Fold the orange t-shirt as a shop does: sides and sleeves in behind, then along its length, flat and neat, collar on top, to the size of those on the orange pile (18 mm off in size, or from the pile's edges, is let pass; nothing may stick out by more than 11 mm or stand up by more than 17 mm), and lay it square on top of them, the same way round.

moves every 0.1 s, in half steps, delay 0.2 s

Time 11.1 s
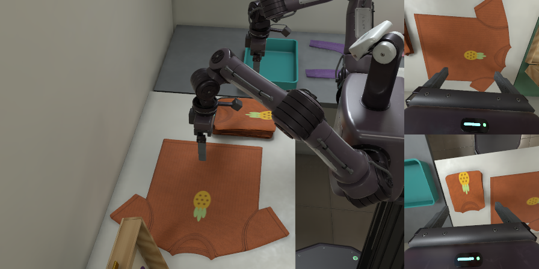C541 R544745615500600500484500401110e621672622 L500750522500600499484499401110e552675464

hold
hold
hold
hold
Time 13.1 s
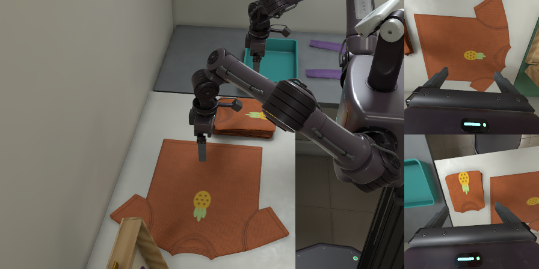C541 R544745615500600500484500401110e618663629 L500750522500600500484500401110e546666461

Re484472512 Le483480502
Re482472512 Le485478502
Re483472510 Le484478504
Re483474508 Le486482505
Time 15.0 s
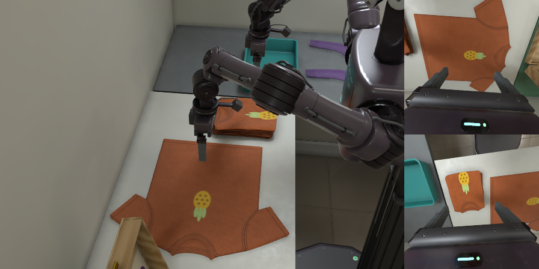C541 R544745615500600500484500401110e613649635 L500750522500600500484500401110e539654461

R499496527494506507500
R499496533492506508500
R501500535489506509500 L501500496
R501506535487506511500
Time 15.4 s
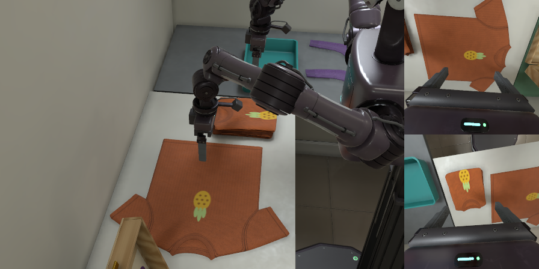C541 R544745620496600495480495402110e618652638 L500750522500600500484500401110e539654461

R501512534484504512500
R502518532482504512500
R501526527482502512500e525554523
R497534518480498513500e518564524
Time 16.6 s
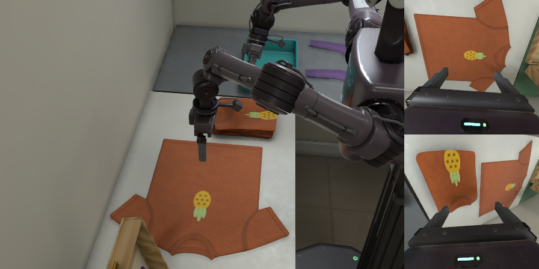C541 R537766628475585454494451413110e627694650 L500750522500600500484500401110e538654461

R450548401492460514500e412560487
R452538404496458515500e408542481
R453530404502454517500e401526475
R458524410508452517500e396512470
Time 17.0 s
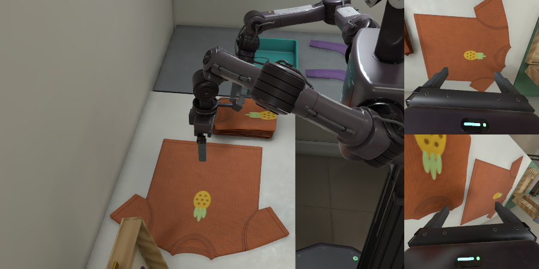C541 R527779610480577439522443421110e612709649 L500750522500600500484500401110e538654461

R459518421512452516500e398500464
R463514432514452516500e399486460
R463510444519454515500e404474455
R465506459523456515500e412466451
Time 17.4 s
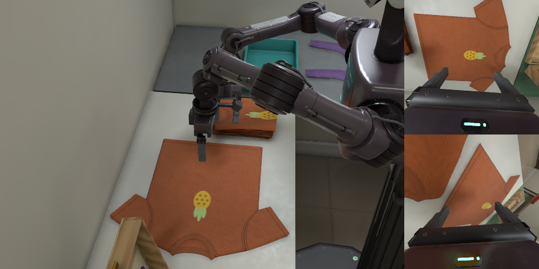C541 R515786588496577437559451436110e591712643 L500750522500600500484500401110e538654461

R466502474527458516500e416458450
R464496488529460514500e430452446
R463490500532464513500e435450443
R464486511532470513500e446450448
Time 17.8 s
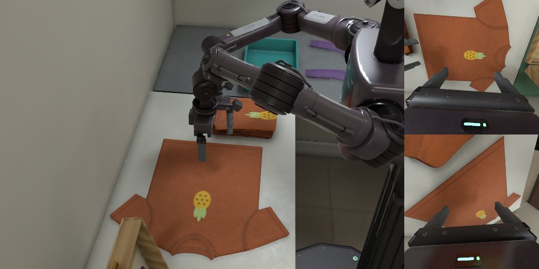C541 R507788579506587450583468454110e572705633 L500750522500600500484500401110e538654461

R464480517530474512500e457452451
R465476524528476510500e460454448
R466472526528480510500e468460452
R467470524525484509500e474464458
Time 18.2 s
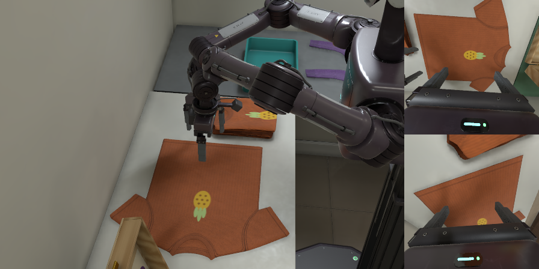C541 R498785581507596474595485471110e561693623 L500750522500600500484500401110e538654461

R475474522521488508500e479468461
R478476519517490507500
R486480515513492506500
R491486510510496503500
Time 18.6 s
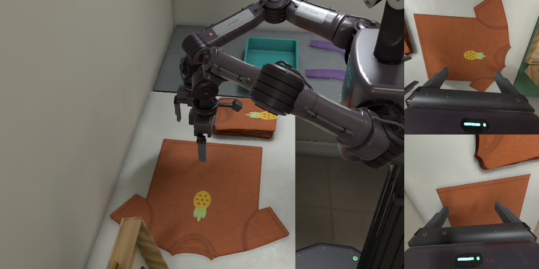C541 R491779587503600493598496482110e556684615 L500750522500600500484500401110e539654461

R496492505506498502500
hold
hold
hold
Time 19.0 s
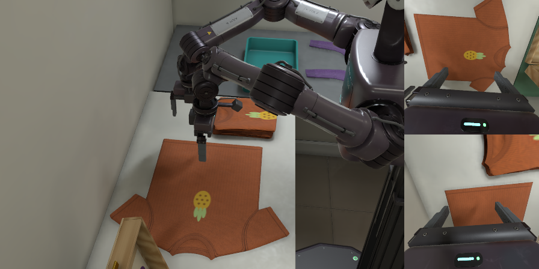C541 R488776590500600500599500486110e555682612 L500750522500600500484500401110e539654461

hold
R505498497
R507498498
hold
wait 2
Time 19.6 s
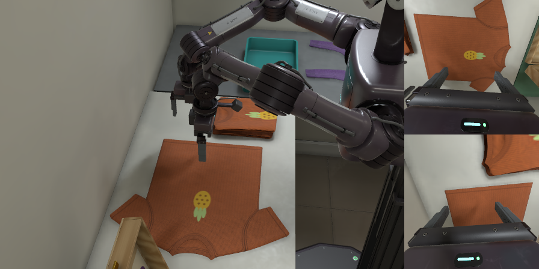C541 R488776589500600500599500486110e555682612 L500750522500600500484500401110e539654461

R502502499500500500497 L492510485500516500494e490512497
R501508498 L483524472500532500489e484524489
R499512498 L480530468500536500500e483530487
R499512498500500500489 L480530468500536500483e485530488
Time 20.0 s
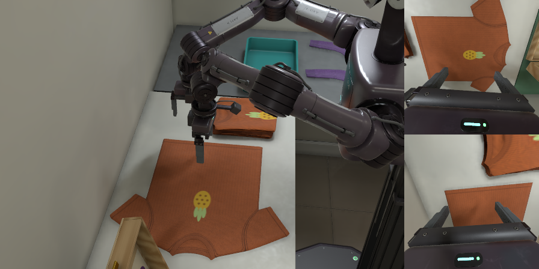C541 R488777590500600500599500486110e555682612 L499751521500600500479500402110e538655460

R498512499 L479526469500536500500e485530488
R500516500500500500483 L479526469499536502490e487530488
R500518500 L481528470500536500500
R500518500500500500495 L479528469500536500495e491522494
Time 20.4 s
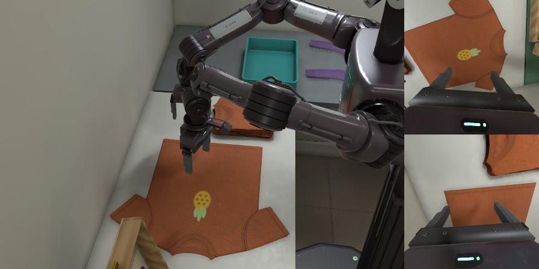C541 R487780589500600500599500486099e554683611 L493758513500600500450500414088e535661456

R498518501 L479526469500536500500e488530491
R498520501500500500494 L479528469500536500494e488532491
R498520499 L479528469499536502500
R498520501501500502493 L479528469499536502495e493522496
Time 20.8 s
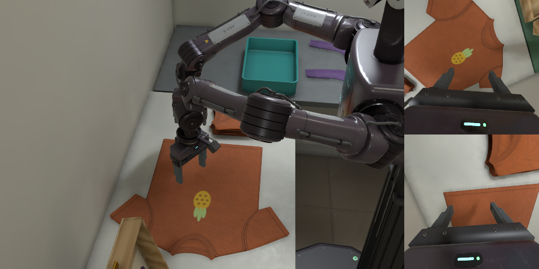C541 R486785590501600500599499486082e553686610 L488764507501600500428500431077e533666453

R498522501 L479526469500536500500e491528494
R498522499500500500494 L481528470500536500494e491532494
R496522499 L479528469500536500500e493528496
R498522501500500500493 L479526469500536500495e492530498
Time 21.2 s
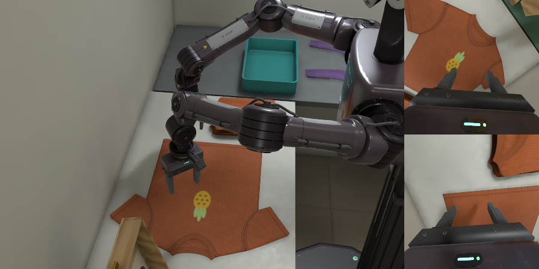C541 R485789590500600500599500486075e552689608 L484770501500600500413500450071e532671450

R498522501 L479526471500536500500e492532498
R498522501500500500495 L481528472501534502497e492532498
R498520501 L483530477499526502500e493528504
R498518501499500502494 L486534484500516500495e491534510
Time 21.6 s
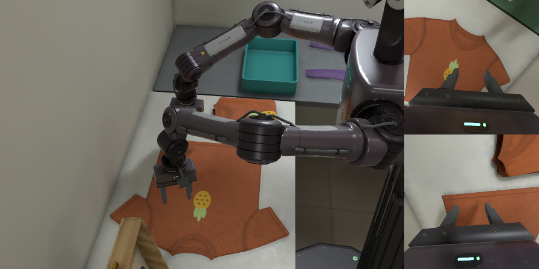C541 R484795590500600500599500486057e551693606 L478777494500600500402500479057e530677448

R500520500 L483542485500514500500
R499520502500500500496 L481550480500516500495
R498516501 L479556480499518502500e490548520
R500516500500500500496 L477558477499518502495e491558518
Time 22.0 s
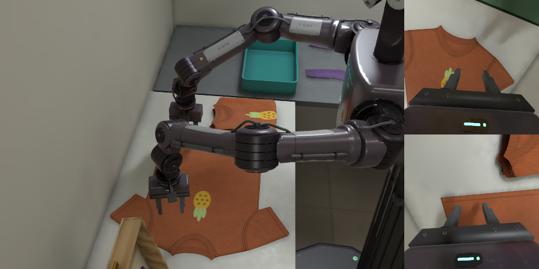C541 R483800590500600500599500486047e550696604 L474786489500600500400500493047e529683448

R500514500 L479556478500518500500
R502512501500502500497 L479552480500516500500
R501510502 L482544483499514502500
R502510501 L489534489499512502500e499542527
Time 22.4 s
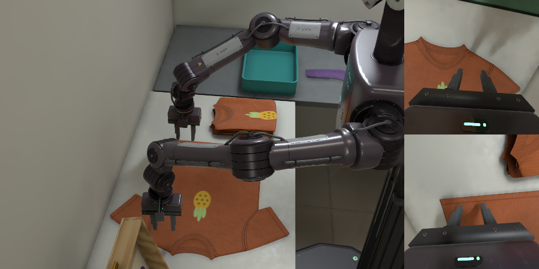C541 R481804590500600500599500486040e549700601 L468799484500600500400500507042e528693452

L496518493e499532520
R504500499 L501504496500502500497e502516515
hold
hold
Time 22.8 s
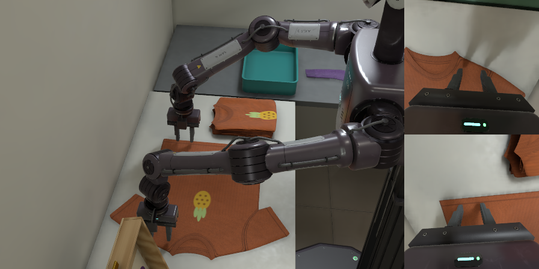C541 R481806591500600500599500486040e549701599 L465806482500600500401500514042e527700455

hold
hold
L504498499
hold
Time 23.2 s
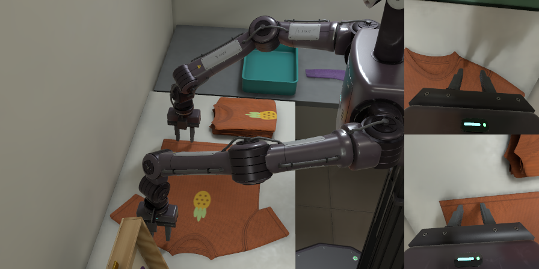C541 R481806591500600500599500486040e549702599 L465806482500600500401500515039e527700455

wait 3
R506496502 L506498500
L508496500
R506498502 L506496500
hold
hold
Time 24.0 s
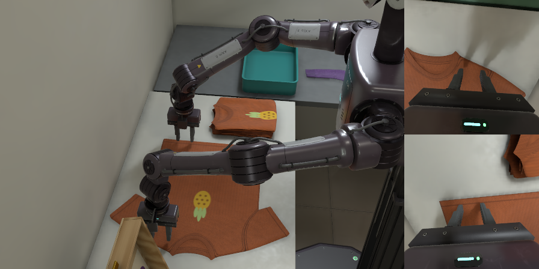C541 R481806591500600500599500486040e549701599 L466805482500600500401500514039e527700455

R504506499 L504506499
R504514499 L506514500
R504516501 L506518500
R502514501 L504516499
R504510501 L504510499
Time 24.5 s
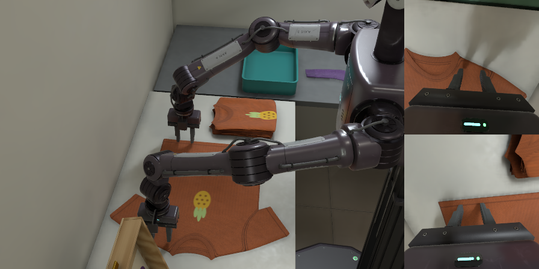C541 R481807591500600500599500486040e549703599 L466807482500600500401500514039e527701455

R506506500 L504504499
R504504501 L504504499
R504504499 L504504499
R506504500 L504504499
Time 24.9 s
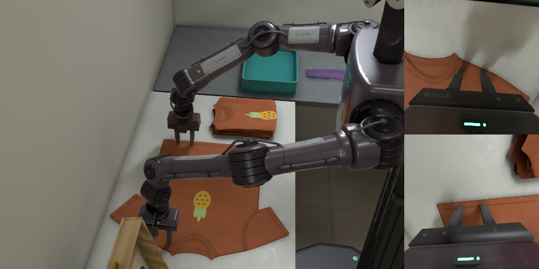C541 R481810591500600500599500486040e548705597 L466810482500600500401500514039e527703456

R506506500 L504504499
L504504499
hold
hold
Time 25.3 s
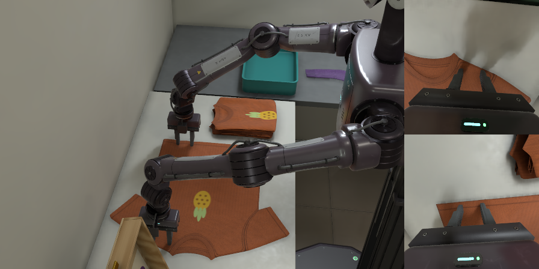C541 R481811591500600500599500486040e548706596 L466811482500600500401500514039e527704457

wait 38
R506506500500500500495 L504504499500500500495
hold
hold
hold
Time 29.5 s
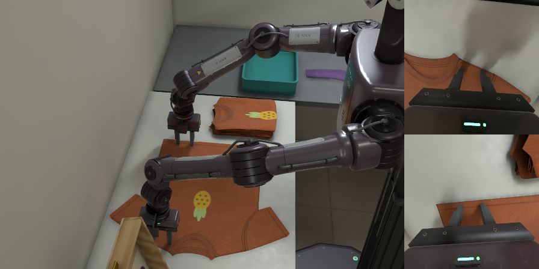C541 R481811591500600500599500486040e548706596 L466811482500600500401500514039e527704457

hold
hold
R506506502500500500495 L504504499500500500495
hold
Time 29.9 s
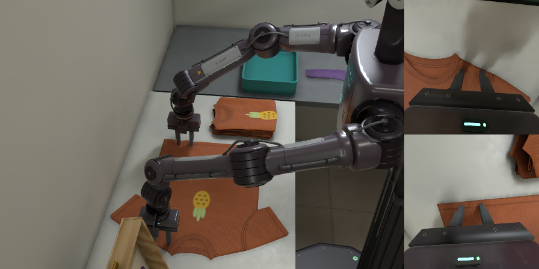C541 R481811591500600500599500486035e548706596 L466811482500600500401500514035e527704457

hold
R506506500500500500494 L502504499500500500495
hold
hold
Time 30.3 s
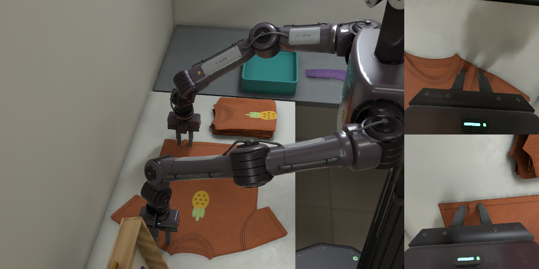C541 R481811591500600500599500486025e548706596 L466811482500600500401500514025e527704457

hold
R506506502500500500495 L504504499499500502495
hold
hold
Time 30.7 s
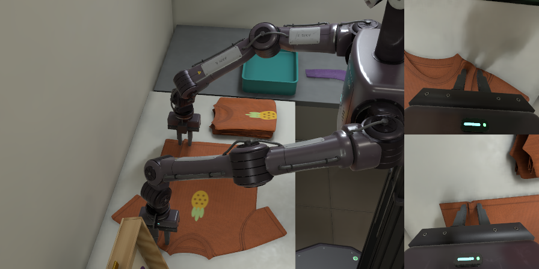C541 R481811591500600500599500486020e548706596 L466811482500600500401500514020e527704457

hold
R506506502500500500495 L504504499498500499495
hold
L504504499500500500500
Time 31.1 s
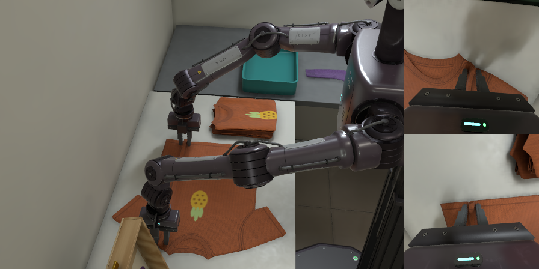C541 R481811591500600500599500486015e548706596 L466811482499600500401499514015e527704456

hold
hold
R506506500501500498494 L502504499500500500494
hold
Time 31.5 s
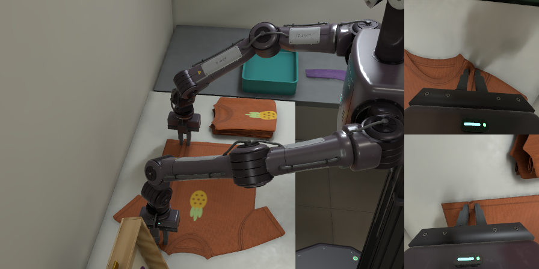C541 R481811591499600500599501486015e548706597 L466811482500600500401500514015e527704456

hold
R506506500500500500495 L504504499500500500495
hold
hold
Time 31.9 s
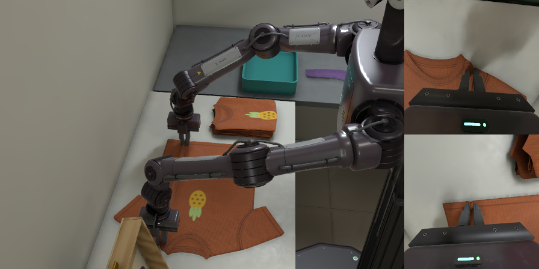C541 R481811591500600500599500486004e548706596 L466811482500600500401500514004e527704456

hold
hold
R506506500498500499490 L504504499500500500490
hold
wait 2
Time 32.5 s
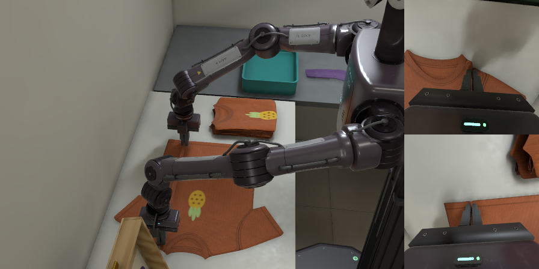C541 R480811591500600500599500486003e548706596 L466811482500600500401500514003e527704456

R506492500 L502492499
R504480501 L502478501
R503470503 L502468501
R504464501 L502462499
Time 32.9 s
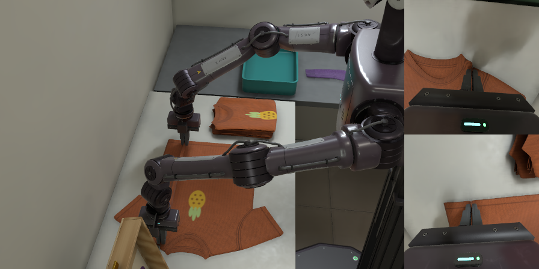C541 R481810591500600500599500486003e548705597 L466810482500600500401500514003e527703456

R502456501501500504500 L500456500499500502500
R499450502502500507500 L496450499500500506500
R497446503502500507500 L496448501500498506500
R495446503500500506500 L496446501500498506500
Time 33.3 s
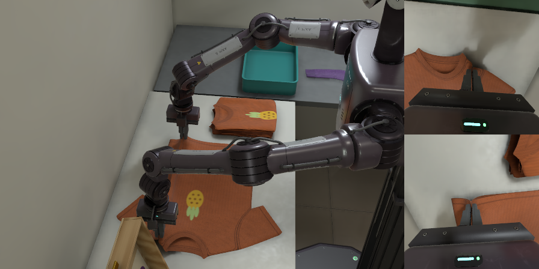C541 R480803591499600500599501486003e549700600 L465803482499600500401499514003e527698453

R493448502500500506500 L494446500500500506500
R495448503500500506500 L494448500502500507500
R495446503502500507500 L494448500502500509500
R496446501502500509500 L494446498500500508500e504472495
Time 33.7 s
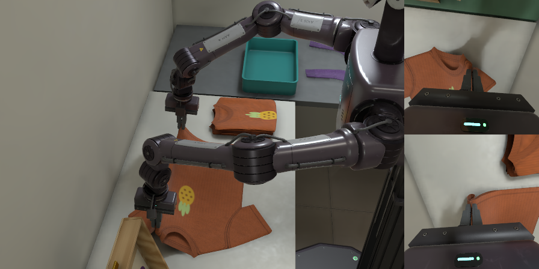C541 R478790592493600501599507486003e551692606 L463790482493600501401493514003e528691448

R496448501502500509500 L496446501500500506500e505468495
R495452503500500506500 L496450501500500506500
R497470503 L498470501501500504500
R502490501
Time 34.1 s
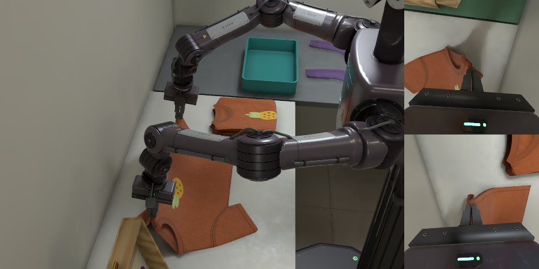C541 R476780592488599502598512486003e553686610 L462780483488599502402488514003e530684444

R502498499
hold
L504498499
hold
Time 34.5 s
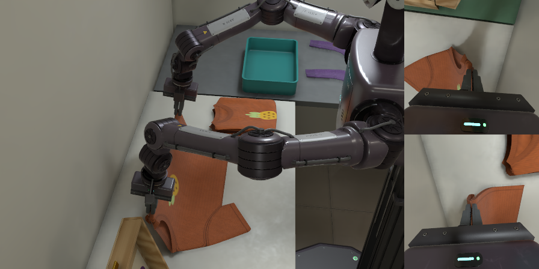C541 R475776592487599502598513486003e554684611 L461776483486599502402486514003e531683443

hold
hold
hold
hold
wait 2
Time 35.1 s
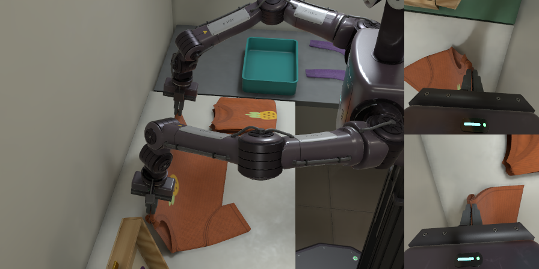C541 R476776592487599502598513486003e554684611 L461776483486599502402486514003e531683443

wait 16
R499486502501500504500 L500484500499500502500
R498472501 L498470501501500504500
R495460503500500506500 L496460501500500506500
R495456503500500506500 L494456500500500506500
R495450503500500506500 L493450502500500506500
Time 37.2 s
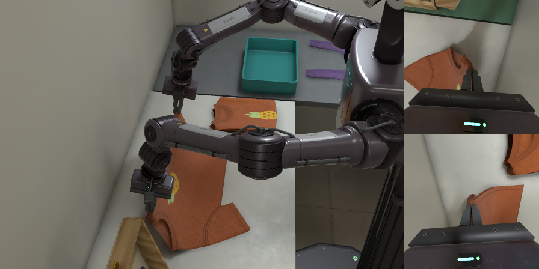C541 R475773592485599502598515486003e555682611 L460773483485599502402485514003e531681442

R494448500502500507500 L493448502500500506500
R489444501502500509500 L491444502502500509500
R491440504502500509500e502472492 L490440499502500509500
R491436504502500509500e505468491 L489436501502500509500
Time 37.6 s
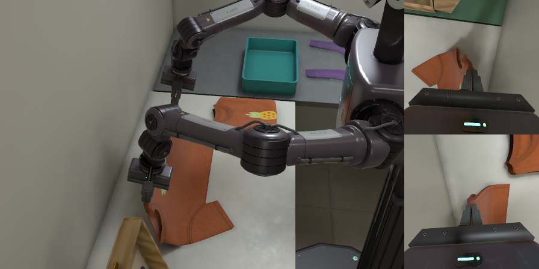C541 R473763593480598503597520486003e557678613 L458763483480598503403480514003e532677441

R489434501502500509500 L489434503502500509500
R489434503502500509500 L491434502500498508500
R489432503502500509500 L489432501500498508500e507472512
R489434503502502509500 L489432503501500511500e508470510
